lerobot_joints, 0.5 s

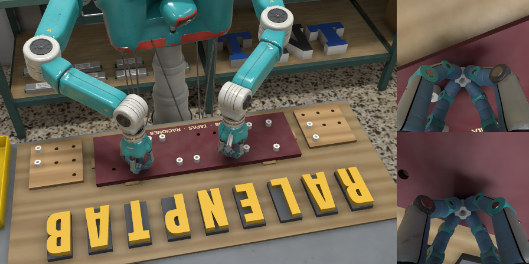R joints 75 43 -76 77 86 -80 -15, 540 -215 39, 0 1 -100, 46 89 1, 9, tips 0 -12 121, 11 0 122, 0 11 123, -11 0 122. L joints 83 15 -75 47 -95 83 -24, 564 55 43, 0 1 -100, 30 -95 -1, 10, tips 0 11 122, 11 0 122, 0 -12 122, -12 0 123. Torso joints 470. Base. Camera 1440 -298 1115, -66 19 -73, 28 96 0
{"right_j1.pos": 74.7, "right_j2.pos": 43.4, "right_j3.pos": -75.5, "right_j4.pos": 76.6, "right_j5.pos": 85.9, "right_j6.pos": -80.2, "right_j7.pos": -14.9, "right_grip.pos": 7, "right_thumb_x.pos": 0.0, "right_thumb_y.pos": -11.6, "right_thumb_z.pos": 121.3, "right_index_x.pos": 11.4, "right_index_y.pos": 0.0, "right_index_z.pos": 121.9, "right_middle_x.pos": 0.0, "right_middle_y.pos": 11.1, "right_middle_z.pos": 122.6, "right_ring_x.pos": -11.4, "right_ring_y.pos": 0.0, "right_ring_z.pos": 121.6, "left_j1.pos": 82.8, "left_j2.pos": 14.5, "left_j3.pos": -75.2, "left_j4.pos": 47.4, "left_j5.pos": -95.4, "left_j6.pos": 83.1, "left_j7.pos": -24.1, "left_grip.pos": 8, "left_thumb_x.pos": 0.0, "left_thumb_y.pos": 11.1, "left_thumb_z.pos": 122.0, "left_index_x.pos": 11.2, "left_index_y.pos": 0.0, "left_index_z.pos": 121.6, "left_middle_x.pos": 0.0, "left_middle_y.pos": -12.1, "left_middle_z.pos": 122.3, "left_ring_x.pos": -12.0, "left_ring_y.pos": 0.0, "left_ring_z.pos": 122.9, "t1.pos": 470.3, "forward.pos": 0.0, "left.pos": 0.0, "turn_left.pos": 0.0}

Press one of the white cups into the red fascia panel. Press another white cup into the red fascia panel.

{"right_j1.pos": 73.5, "right_j2.pos": 43.6, "right_j3.pos": -75.1, "right_j4.pos": 76.5, "right_j5.pos": 85.7, "right_j6.pos": -78.6, "right_j7.pos": -15.5, "right_grip.pos": 0, "right_thumb_x.pos": 0.0, "right_thumb_y.pos": 18.6, "right_thumb_z.pos": 97.0, "right_index_x.pos": -30.3, "right_index_y.pos": 0.0, "right_index_z.pos": 75.7, "right_middle_x.pos": 0.0, "right_middle_y.pos": -30.9, "right_middle_z.pos": 74.4, "right_ring_x.pos": 29.6, "right_ring_y.pos": 1.0, "right_ring_z.pos": 77.6, "left_j1.pos": 82.8, "left_j2.pos": 14.2, "left_j3.pos": -75.1, "left_j4.pos": 46.7, "left_j5.pos": -95.4, "left_j6.pos": 83.0, "left_j7.pos": -24.5, "left_grip.pos": 0, "left_thumb_x.pos": 0.0, "left_thumb_y.pos": -13.3, "left_thumb_z.pos": 104.6, "left_index_x.pos": -21.1, "left_index_y.pos": 0.0, "left_index_z.pos": 95.2, "left_middle_x.pos": -2.0, "left_middle_y.pos": 22.9, "left_middle_z.pos": 92.3, "left_ring_x.pos": 24.2, "left_ring_y.pos": 0.0, "left_ring_z.pos": 92.7, "t1.pos": 470.1, "forward.pos": 0.0, "left.pos": 0.0, "turn_left.pos": 0.0}
